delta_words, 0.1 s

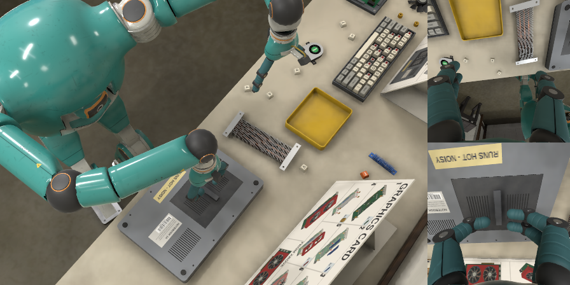R -59 1256 493, 1 100 -1, 62 0 78, 25, tips 0 -22 129, 12 20 130, -12 20 130. L 125 1121 750, 0 100 0, -76 0 -65, 126, tips 0 75 145, 12 -74 147, -12 -74 147. Base. Camera 2123, -3 90 44, 100 3 0

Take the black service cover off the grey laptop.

R left 1 down 15 close 1t500500500i500500500m500500500 L right 0
